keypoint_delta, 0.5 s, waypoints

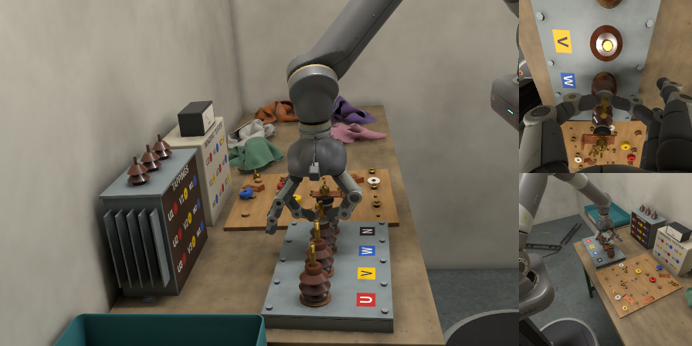R 73 469 958, -1 100 4, -98 -1 19, 22, tips 0 -26 158, 30 95 176, 0 20 161, -30 102 174. Camera 573, -4 35 94, 99 10 0

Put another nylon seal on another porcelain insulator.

R501473523515499497487500494t500495500i500519489m500508500r500514490
